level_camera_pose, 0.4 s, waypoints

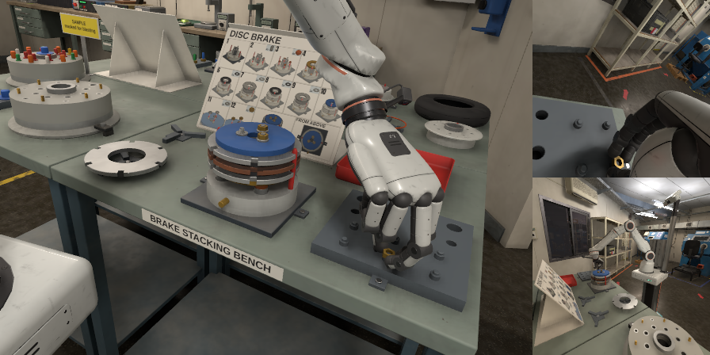R 214 343 456, 2 100 -6, 43 -6 -90, 13, tips 21 50 175, 33 83 178, 9 87 178, -14 61 79, -31 59 72. Base. Camera 1264, 3 46 89, 100 -7 0
R553586364502600494543494410013t500500500i500500500m500500500r500500500l500500500 B500500500

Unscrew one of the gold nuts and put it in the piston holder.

R553585364502600494543494410019t500494501m500499500r499500499l501500500
